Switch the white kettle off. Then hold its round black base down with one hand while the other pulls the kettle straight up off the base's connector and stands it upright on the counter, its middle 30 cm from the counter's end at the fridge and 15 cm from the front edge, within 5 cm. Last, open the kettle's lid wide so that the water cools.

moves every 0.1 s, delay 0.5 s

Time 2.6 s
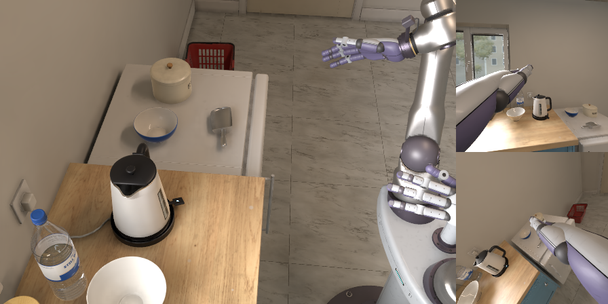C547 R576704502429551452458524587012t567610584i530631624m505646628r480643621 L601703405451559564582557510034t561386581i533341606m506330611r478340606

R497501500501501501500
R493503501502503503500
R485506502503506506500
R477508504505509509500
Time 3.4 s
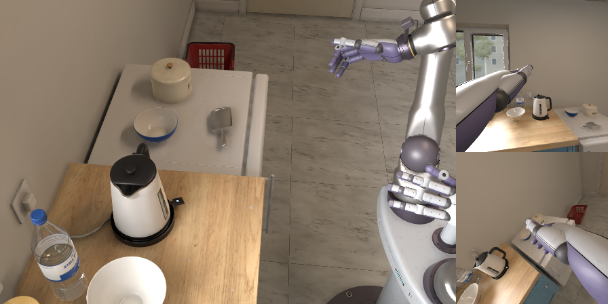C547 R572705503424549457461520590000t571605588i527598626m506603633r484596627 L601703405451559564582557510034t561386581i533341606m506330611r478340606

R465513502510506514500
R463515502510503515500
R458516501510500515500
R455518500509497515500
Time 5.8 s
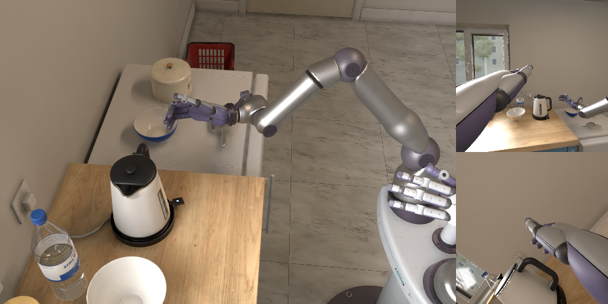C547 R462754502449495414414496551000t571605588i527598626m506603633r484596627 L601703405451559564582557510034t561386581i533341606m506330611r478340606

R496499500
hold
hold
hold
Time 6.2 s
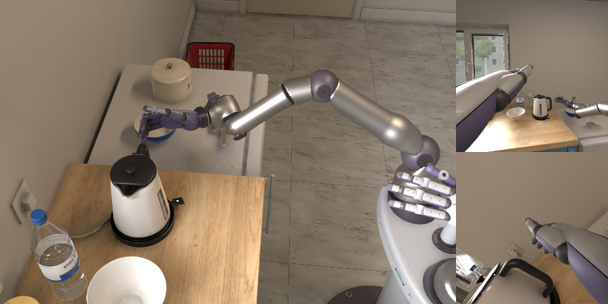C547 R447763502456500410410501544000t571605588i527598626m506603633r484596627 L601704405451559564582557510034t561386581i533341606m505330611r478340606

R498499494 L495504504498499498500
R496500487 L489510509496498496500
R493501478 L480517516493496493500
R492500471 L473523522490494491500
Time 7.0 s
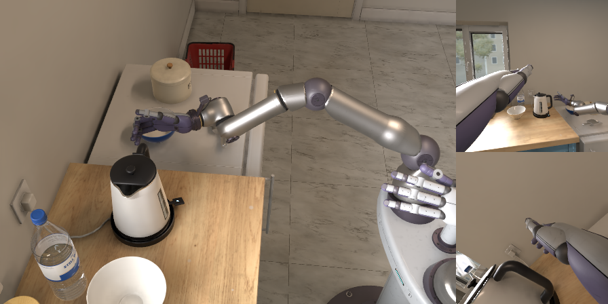C547 R444763497456500410410500544000t571605588i527598626m505603633r484596627 L597708409453566559585552509034t561386581i533341606m505330611r478340606

R496500485i498482497m500480496r502481496 L466531527487493494500
R498500488i498483496m500481496r502481496 L466531527487493495500
R499500493i499484494m500482494r501482494 L466532527488493495500
R499499497i499484493m500483492r501483492 L466532527489494496500
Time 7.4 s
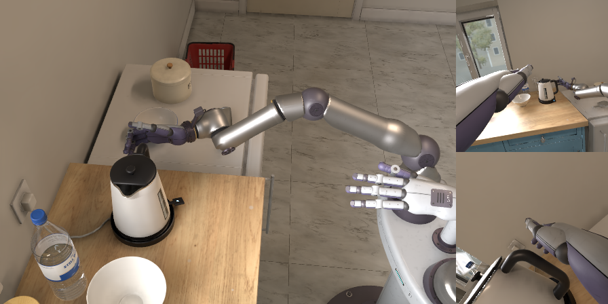C547 R441762485456500410410500544000t571605588i527598626m506603633r484596627 L584719418458580542590542510034t561386581i533341606m505330611r478340606

Ri499485492m500483491r501485491 L466533525490495498500
Ri499486491m500485490r501486490 L466533525491495499500
Ri499487490m500486489r501486489 L467533525492495500500
Ri499486488m500485487r501486487 L467533524492496501500
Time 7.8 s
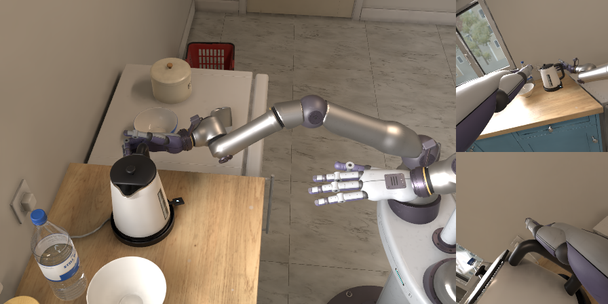C547 R440763478455500410410500545000t571605588i525578622m505580629r486575623 L568735431464591518593534514034t561386581i533341606m506330611r478340606

Ri499486487m500485485r501486486 L466535524493496501500
Ri499486485m500485483r501486484 L467534523495497502500
Ri500496496m500496496r500496496 L467534524496497503500
Rm500501500 L468533523497497504500
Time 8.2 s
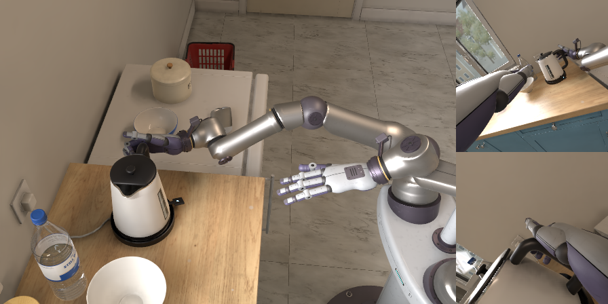C547 R439763478455500411411500545000t571605588i524559611m506560616r487555610 L553750442466594502593534516034t561386581i533341606m506330611r478340606

Rt498501499i500500499m500500499r500500499 L467535524498498505500
Rt496502499i500499497m500499497r500499498 L467535523499498505500
Rt495503499i500498496m500498495r500499496 L468533522500499505500
Rt494503499i500498495m500498494r500499495 L470531521500499506500
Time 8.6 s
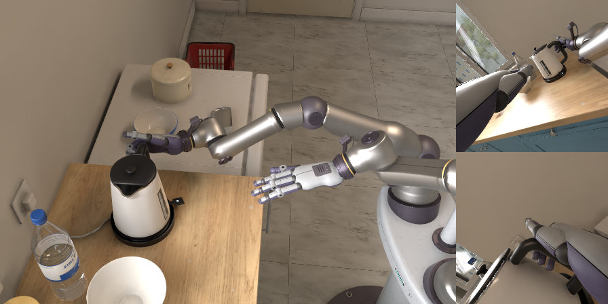C547 R439763478455500410410500545000t571605588i523543596m505543599r488539594 L540763450464593492591537518034t561386581i533341606m505330611r478340606

Rt495502499i500498495m500498494 L475525516501499505500
Rt496502499i500498493m500498493r500498494 L483517512501500504500
Rt497501499i500498493m500498493r500498494 L491508506
Ri500498493m500498493r500498494 L498503502
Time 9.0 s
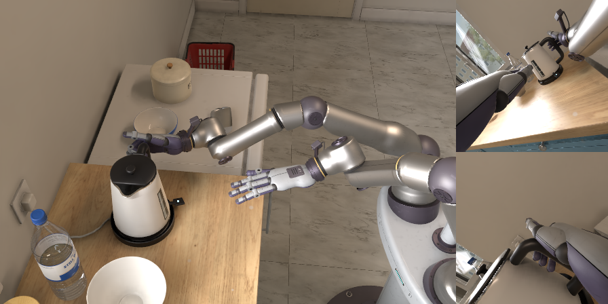C547 R439763478455500410410500545000t567607587i523544595m506543598r488540594 L523779462458590488588543520034t561386581i533341606m505330611r478340606

Ri500498493m500499493r500499494
Rt499500500i500499493m500499493r500499494
Ri500499493m500499493r500499494
Rm500499493r500499494
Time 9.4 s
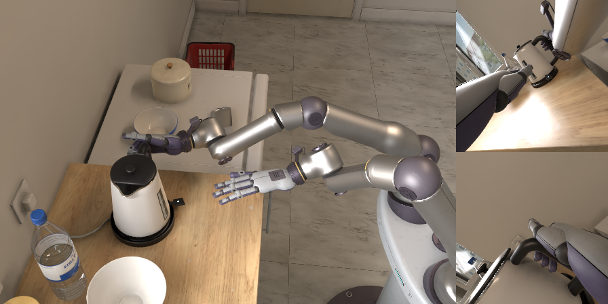C547 R439763478456500410410500544000t562609586i523542590m506541591r488538588 L515787467454588488585548521034t561386581i533341606m506330611r478340606

Rt503499501i500499493m500499493r500499494
Rt507498501m500499493r500499494
Rt509496502m500499493 L500500501
Rt507497501i500499493m500500493r500499494 L498504502500501499500
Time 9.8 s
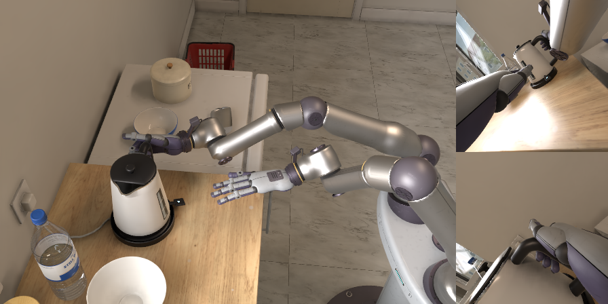C547 R439763478455500410410500545000t560610586i523539585m506537586r489536583 L515787467453588488585548521034t561386581i533341606m506330611r478340606

Rm500500493 L496510504501503498500
Rm500500493r500500494 L492519507501505496500
Ri500499493m500500493r500500494 L489526510501507494500
Rm500500493r500500494 L487529511501508493500
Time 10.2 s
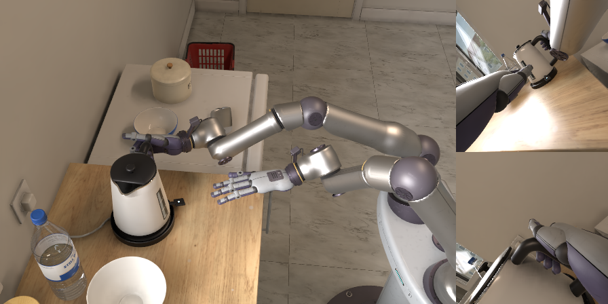C547 R439763478456500410410500544000t567607587i523538583m505534582r489533580 L515787468453588488585548521034t561386581i533341606m506330611r478340606

Rm500500493r500500494 L486530511501508493500
Ri500500493m500500493r500500494 L486529510501507494500
Rm500500493 L486526509502507495500
Ri500500493m500501493r500500494 L485519506502505497500
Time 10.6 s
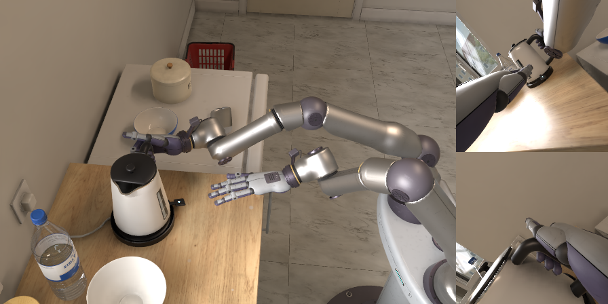C547 R439762478456500410410500544000t571606587i523537581m505532578r489532578 L512795471458590492589543515034t561386581i533341606m506330611r478340606

Rm500501493 L484514502501502498500
Ri500500493m500501493r500500494 L483507500
Rm500501493 L483503500
Rm500501493r500500494 L484500499
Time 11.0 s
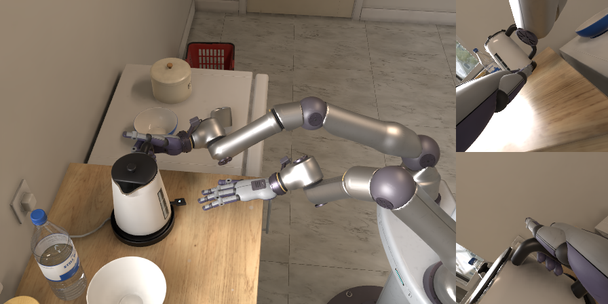C547 R439762478455499411411500545000t571605587i523536580m506531576r489531576 L507806475466594497594535506034t561386581i533341606m506330611r478340606

Ri500500493m500501493 L487498499
Rm500501493r500500494 L492494500
Rm500501493 L495491500
Rm500501493 L497488499m500495495
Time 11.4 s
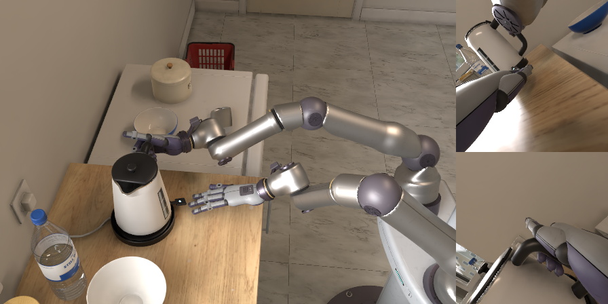C547 R439762478455499411411500545000t571605587i523535579m506530574r489530574 L500811476468595499595532503034t561386581i533341606m506330611r478340606

Rm500501493r500500494 L499487499m500493492
L504489500m500491491
Rm500501493 L511493500m500491490
Ri500500493m500501493 L517496498m500493492
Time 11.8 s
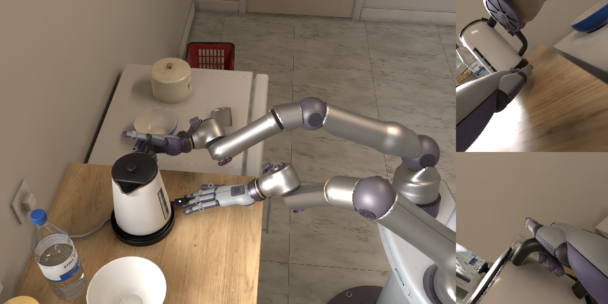C547 R439762478455499410410500545000t571605587i523535578m505529573r489529573 L495811476469595499595531504031t561386581i533341606m505336617r478340606

Rr500500494 L519496494m500493491
Rm500501493 L514493485499501501500m500495493
L508491475m500497496
Rm500501493 L504490466498500500500m500502502
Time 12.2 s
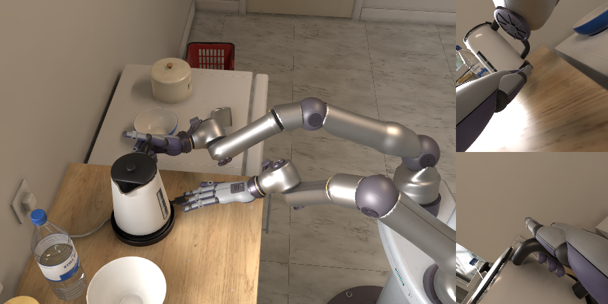C547 R439762478455498411411500545000t572605587i523534578m506529573r489529572 L497808476469595499595531504032t561386581i533341606m506333615r478340606

Rr500501494 L501488463m500503504
L495488462498501499500
Rm500501493 L490491464
L482495466498500500500
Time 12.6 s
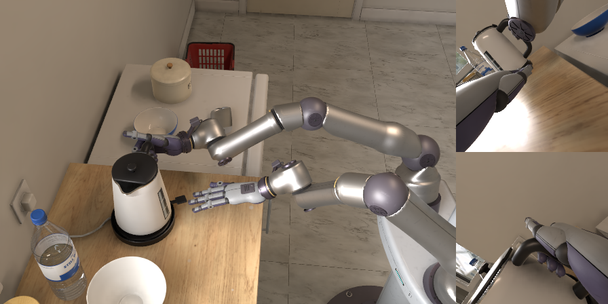C547 R439762478455498411411500545000t572605587i522534577m505529572r489528571 L503805471467595499594533503035t561386581i533341606m505327607r478340606

L475498469498500500500
L473500471
L476500476499501500500
L484500484
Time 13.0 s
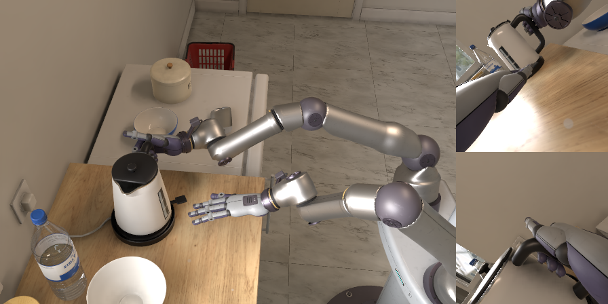C547 R439762478455498411411500545000t572605587i522534577m506529572r489528571 L502800453468595496595532501034t561386581i533341606m506329610r478340606

L492500492499500500500
L497499497
L499500499
hold
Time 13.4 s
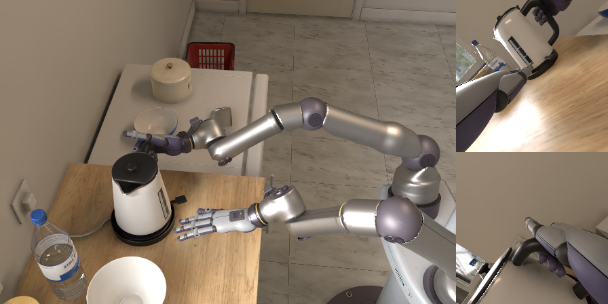C547 R439762478455498411411500545000t572605587i522534577m505529572r489528571 L491799440468595494595532499034t561386581i533341606m506330610r478340606

hold
L498500501499500499500
L495501502498501496500
L491501503497501493500
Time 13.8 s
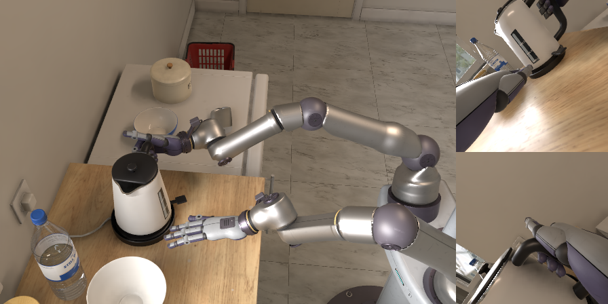C547 R439762478455498411411500545000t572605587i522534577m506529572r489528571 L489799438468595493595532499034t561386581i533341606m505330610r478340606

L488503504496501491500
L490505506497502493500
L494508504498501496500
L497509502499500498500
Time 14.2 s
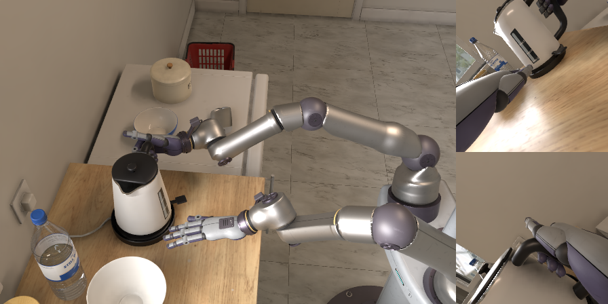C547 R439762478455498411411500545000t572605587i522534577m505529572r489528571 L487800438472596492596528498034t561386581i533341606m506330610r478340606

L499511501
L499510500
L500508500i500502502
L501507500i500502502
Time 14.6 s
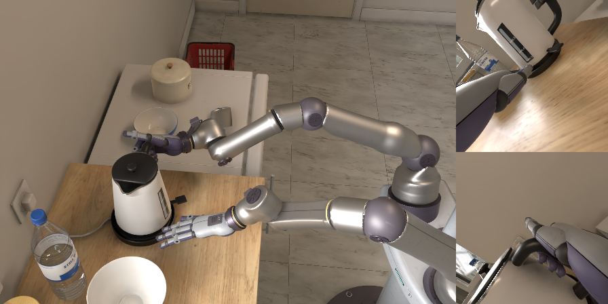C547 R439762478455498411411500545000t572605587i522534577m505529572r489528571 L484802440481597489598519495034t561386581i533341606m505330610r478340606

Li500502502
hold
Li500503504
Li500503504
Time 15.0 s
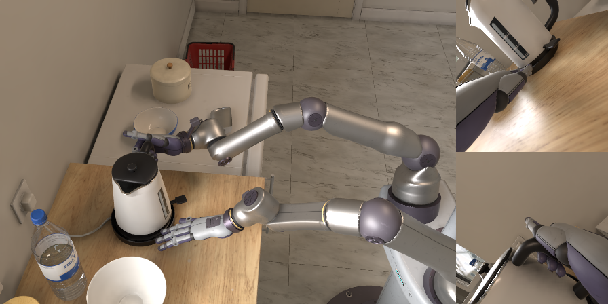C547 R439762478455498411411500545000t572605587i522534577m506529572r489528571 L483805440480597489598519496035t561386581i534339603m505330610r478340606

hold
Li499504505
R501500502501500499500 Li499505506
R500498502498501499500
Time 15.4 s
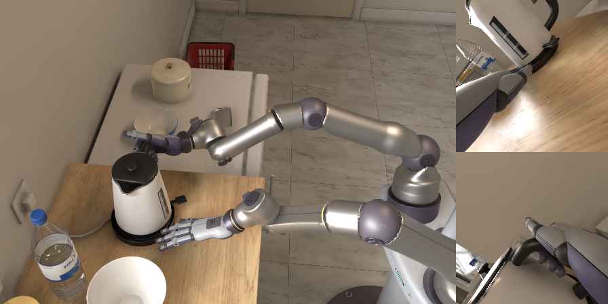C547 R439762478455498411411500545000t572605587i522534577m506529572r489528571 L483805440479597489598520496035t561386581i534339603m506330610r478340606

R500494502495503499500m500501493 Li499505506
R499490502493504499500i500500493m500501493r500501494 Li499505506
R499486503491504500500m500501493r500501494
R499484503491504501500m500501493r500501494 Li499506507
R500482502493504501500i500500493m500502493r500501494
R500478500494503500500m500502493r500501494
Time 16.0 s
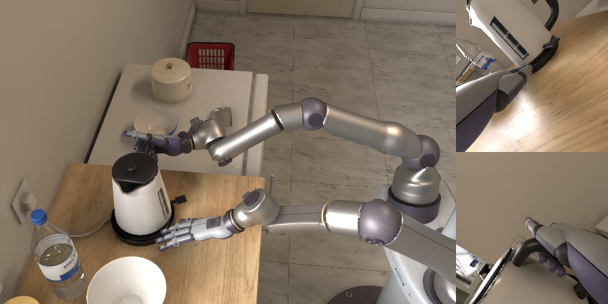C547 R439762478454495412411501546000t572605587i522534577m506528571r489528570 L483805440479597489598520496035t561386581i534340603m506330610r478340606

R500473498495502500500r500501494 Li499506508
R500473497i500501492r500501494
R499479498r500501494 L501503499i499507508
R500485498497500498500r500501494 L501501499i499508509
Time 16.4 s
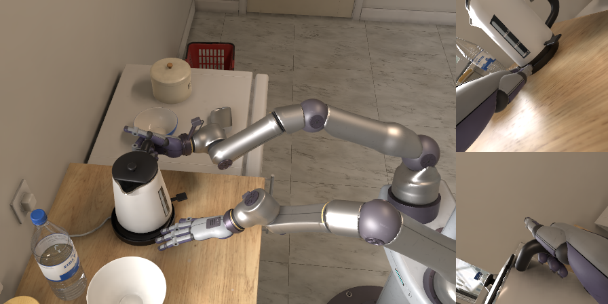C547 R438758479448483416415507552000t573604587i522533576m505527566r489526566 L483805440479597489598520495035t561386581i534340604m505330610r478340606

R500492498r500502494 L502498499i499508508
Rr500502494 L503493499i499505505
Rr500502494 L504491497
R501496500497500499500i500501492 L507488495500500498500i500502502
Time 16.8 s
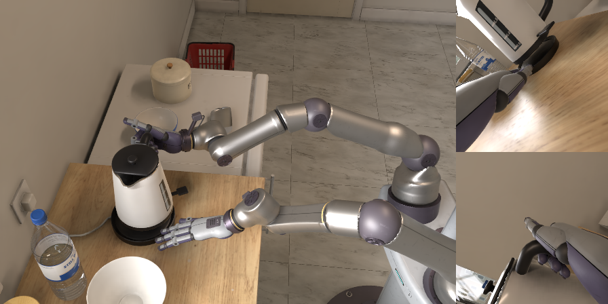C547 R438748479446480418416508553000t573604587i522532576m505526564r489525561 L483805440479597489598521495034t561386581i534341605m506330610r478340606

R500496500r500502494 L512482496501499497500i500497497
L518476498502498496500i501495495
L523470500504498494500i501495495
L526466503505498493500
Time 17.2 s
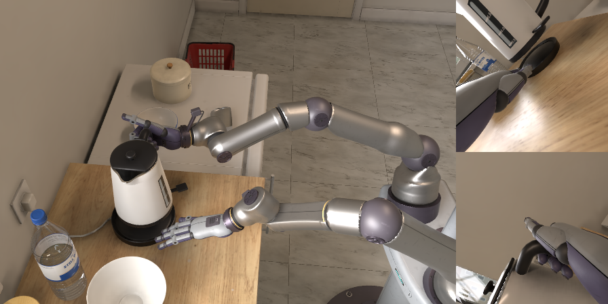C547 R438746478446480418416509553000t573604587i522532576m505526564r489524557 L484802440481597489598519495031t561386581i533346611m506330610r478340606

L527465505505497493500
L526466505504497493500i500499499
L521472504503498494500
L516478503503498495500i500499499
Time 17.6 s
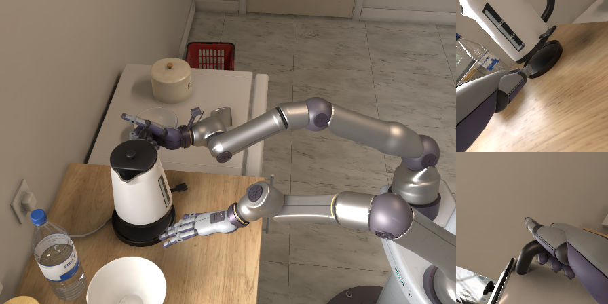C547 R438746478446479418416509553000t573604587i522532576m505526564r489523554 L490794438485598491599515497033t561386581i533343607m505330610r478340606

L509488502
L504495501
L501499500
hold
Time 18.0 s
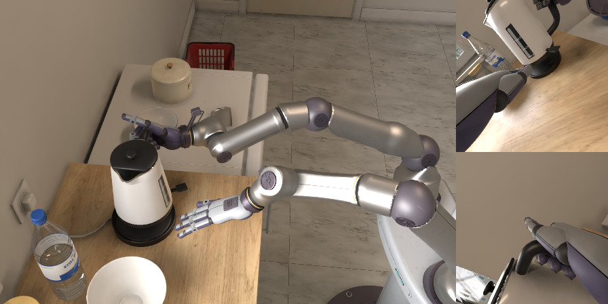C547 R438746478446479418416509553000t573604587i522532576m506526564r489523554 L502778441496600498600504502034t561386581i534341605m505330610r478340606

hold
hold
hold
hold
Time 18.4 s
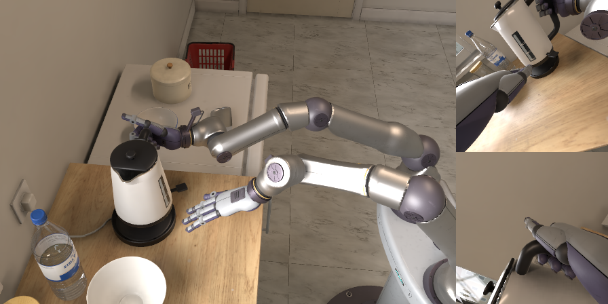C547 R438746478446479418416509553000t573604587i522532576m505526564r489523554 L505775441498600500600502503034t561386581i534340605m506330610r478340606

R501497500
hold
hold
hold
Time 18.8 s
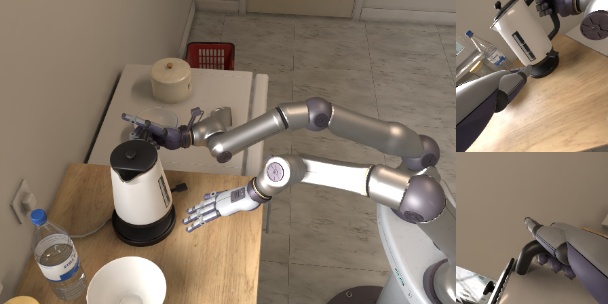C547 R438746478446479419416509553000t573604587i522532576m506526564r489523554 L505775441498600500600502503034t561386581i534340605m506330610r478340606

Lt504502501i500502502m500501501
Lt520520512i499511512m500508508r501507508
Lt523551532i497524522m500524519r505548529
Lt500581548i496534526m500540523r510602516
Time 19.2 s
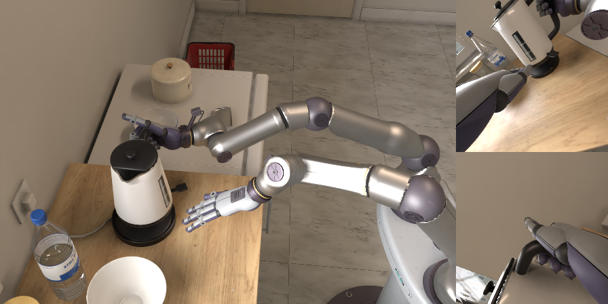C547 R438746478446479419416509553000t573604587i522532576m506526564r489523554 L505775441498600500600502503034t561386581i534340605m505330610r478340606

Lt454597543i496533520m500541517r510611480
Lt438578525m500527509r506578456
Lt454544506i499510504m500516503
Lt475520497
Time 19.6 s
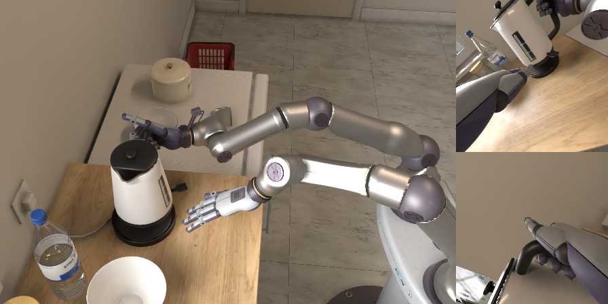C547 R438746478446479419416509553000t573604587i522532576m506526564r489523554 L505775441498600500600502503044t579405595i532352617m505339620r479353619

Lt489509498r500503494
R503496497 L501498498501499500500t494497500i499509501m500507500
R506496494 L502495495t498489501i499515501m500511500
R513496488 L503490489502498500500t499488501i499514501m500511500r500500499
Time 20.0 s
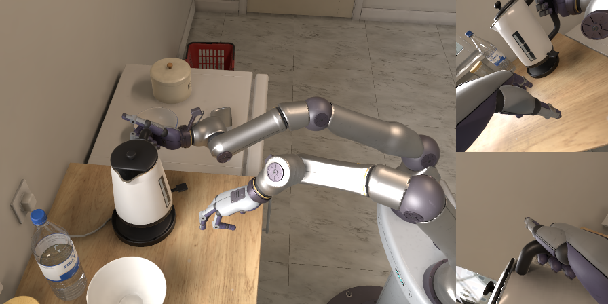C547 R438746478446479419416509553000t573604587i522532576m506526564r489523554 L505775441498600500600502503105t528504638i529384637m506380638r489467595

R521497483 L505484484503497500500i499512500m500511500
R527497476497500499500 L506478478505495501500i499511500m500512500
R531497472 L506474475506494502500i499511500m500512500
R533498470 L506473473506494502500t500497498i499511500m500512500
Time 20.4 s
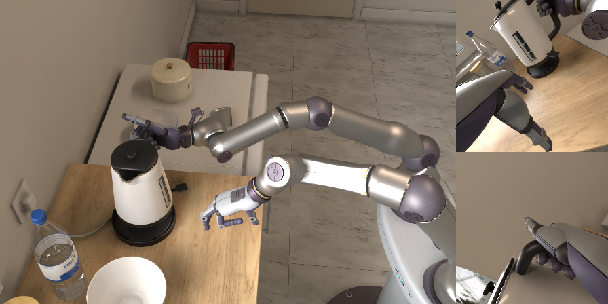C547 R439746477446479419416509553000t573604587i522532576m505526564r489523554 L505774440498600500600502504099t517507637i528393638m506390638r489470589

R534499470498500499500 L505472472506494502500t500492499i500504500m500511500
R533501470 L504472472507493502500t500490500i500505500m500505500
R533503469 L502470473508493502500t500489500m500504500
R532506470497500499500 L500470474508493503500t500497500m500503499
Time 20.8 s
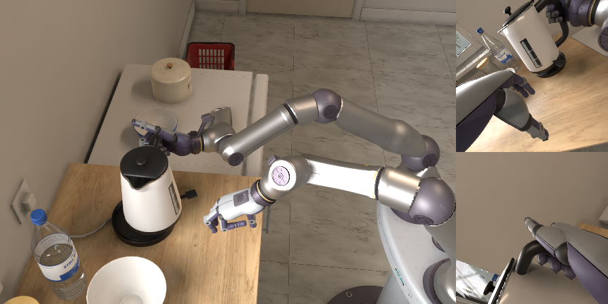C547 R450746468446478419416510554000t573604587i522532576m505526564r489523554 L507765432497600507599503511075t516498638i526408638m505405638r489470588

R532510471 L499471474509493503500t501485498i499509498m500511497r500501496
R528515474 L496470475510493504500t500497500i500500499m500501500r500499500
R523518479 L493470477510494504500i500499500m500499501r500500501
R516520485 L490471479510494505500t500502501i500495501m500495502
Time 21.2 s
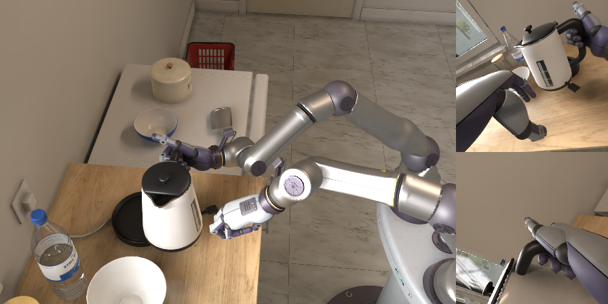C547 R465747455445478419417509554000t573604587i522531576m506526564r489523554 L508753420492598518598504521057t516488637i525416638m505414638r489470588

R509518490 L487472481510494505500m500498500
R504514494 L484474484510495505500i500499500
R501509498 L481476487510496506500t500499500
R500506499498499499500 L482479490509496506500
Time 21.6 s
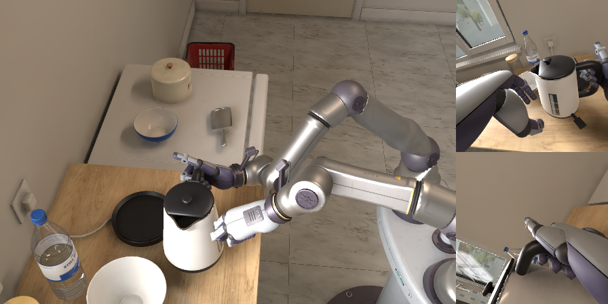C547 R476753445444478420417510555000t573604587i522531576m505526564r489523554 L507741411486595529595505531044t517480636i525419637m506420637r489469587

R500504499500500499500 L485485495507497505500
R500503499503500498500 L490491497504499503500
R499505498507500497500i500501492 L494496498502500502500
R499507497511500497500
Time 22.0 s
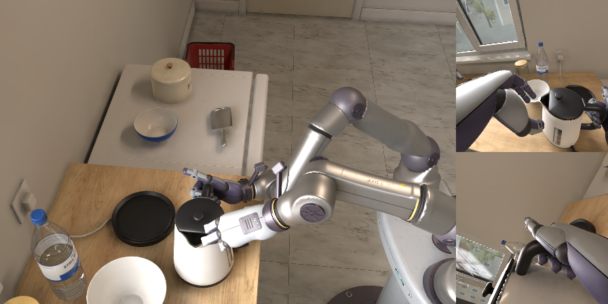C547 R480762442445478420417510555000t573604587i522531576m505526564r489523554 L499727403475587543592507540049t517481637i525416638m505416638r489470589

R500509497513499497500 L500499500
R500510497512500497500
R500510497510500497500i500501493
R501509496508500498500
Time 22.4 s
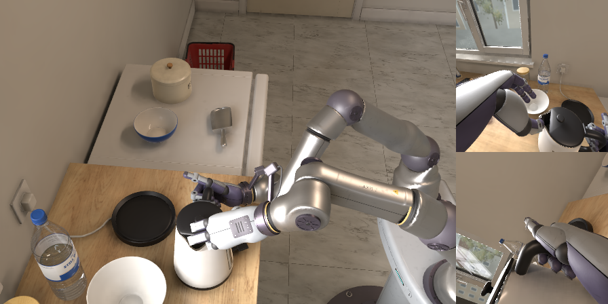C547 R479764442445483418417506555000t572605587i522531575m506526564r489523554 L494723401470582549590508542048t517481637i525416638m505416638r489470589

R501509497507500499500
hold
R500508498
hold
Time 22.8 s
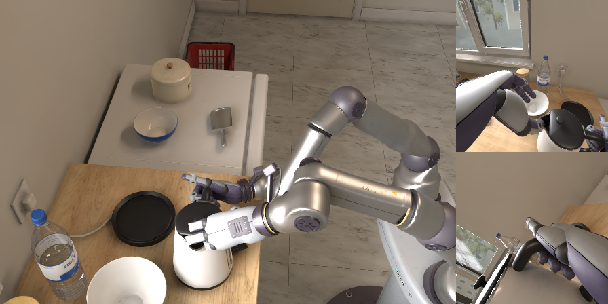C547 R479765441445494417417502555000t570607586i522532574m505526566r489523557 L494722401469582549590509542048t517481637i525416638m506416638r489470589

hold
hold
L498504504498500499500
L496508508494502499500
